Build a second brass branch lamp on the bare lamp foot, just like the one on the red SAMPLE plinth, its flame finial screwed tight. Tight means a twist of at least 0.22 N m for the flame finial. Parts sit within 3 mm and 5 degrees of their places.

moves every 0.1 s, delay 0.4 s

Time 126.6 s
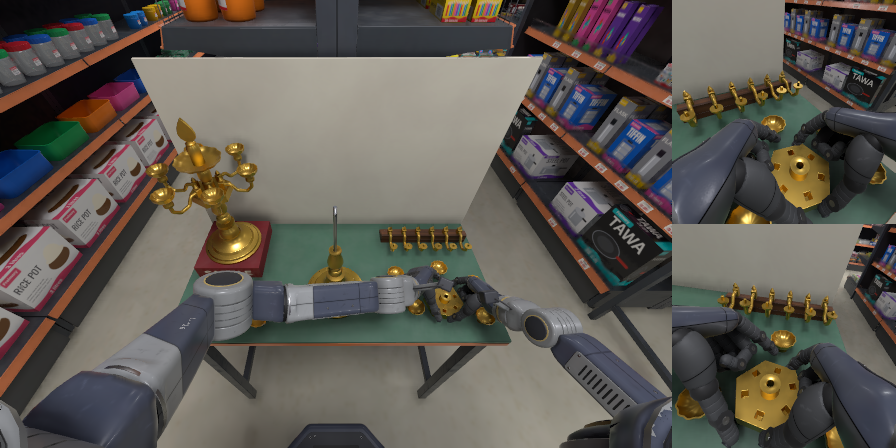C547 R571660331453587512524500597054t515500625i515595625m506545563r489543556l478542551e609597226 L562657333560579484475500403072t515512623i515394624m506456574r491460566l479461560e448602302 E500547

hold
L499505499t500496501i500511502
L499510499
L499507499t500496501i500509501
Lt500493500
Li499500500
Lt500495500
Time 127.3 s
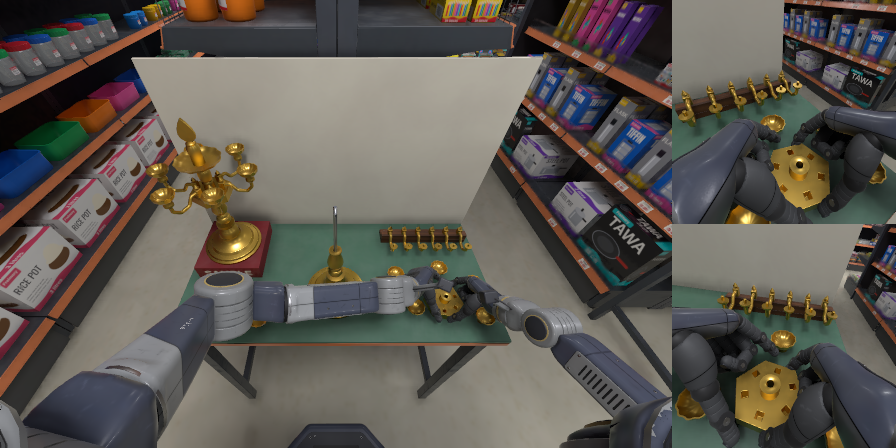C547 R571660331453587512524500597055t515500625i515594625m506545563r489543556l478542551e609597226 L562658333560579484475500403070t515511623i515397624m506456574r491460566l479461560e448603302 E500547

Lt500499500i500504500
Lt500488502i501517502m500501499r499500498l500499499
Lt501475501i502528500m500500497r500500497l500500497
L499499499t501465499i502536498l501500497
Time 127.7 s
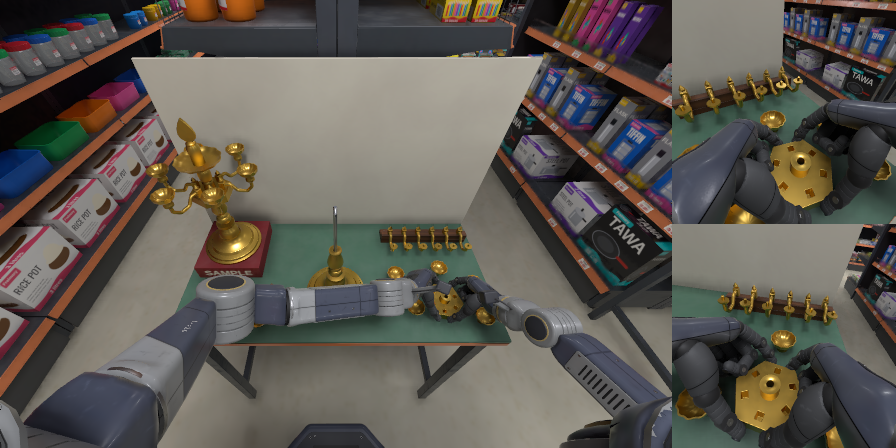C547 R571660331453587512524500597055t514500625i515594625m506545563r489543556l478542551e609597226 L562660333560579484475500403058t515503624i515404625m506456574r491460566l479461560e449603301 E500547

Lm501500497r500500497l501500497
Lm501500497r500500497l501499497
Lm500500497
Lm500500497r500500497l500500498
